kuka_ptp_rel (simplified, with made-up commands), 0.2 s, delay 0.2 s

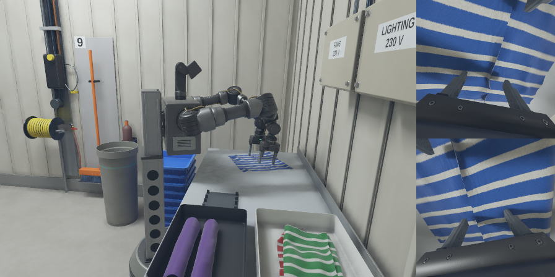R joints 105 4 -120 78 -66 28 75, 554 -82 26, -13 0 -99, 99 -1 -13, 80. L joints 105 2 -119 79 -66 27 78, 543 59 27, -13 0 -99, -99 0 13, 79. Torso joints 624. Base. Camera -124 -1482 558, 21 94 -25, 98 -22 1

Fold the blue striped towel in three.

R: PTP_REL {A1 -0.11, A2 1.12, A3 1.32, A4 3.89, A5 -0.18, A6 -1.81, A7 2.66}
L: PTP_REL {A1 -0.26, A2 1.17, A3 1.24, A4 3.38, A5 -0.07, A6 -1.30, A7 2.23}
